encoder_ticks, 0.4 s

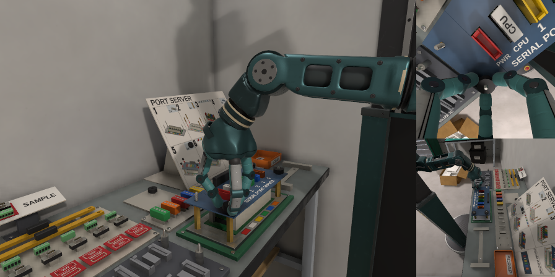R joints 52 -29 125 7 -56 169, 212 -149 92, 0 0 -100, -73 68 0, 24, tips 0 -20 151, 17 10 152, -18 10 152. Torso joints 813. Base. Camera 415 270 320, -35 -91 -22, -93 37 -3
2636,1717,3467,2127,1411,3976,24,0,-20,151,17,10,152,-18,10,152,813,0,0,2048

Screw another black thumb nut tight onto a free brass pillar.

2634,1715,3514,2126,1368,3971,29,0,-23,151,20,11,152,-19,12,151,813,0,0,2048
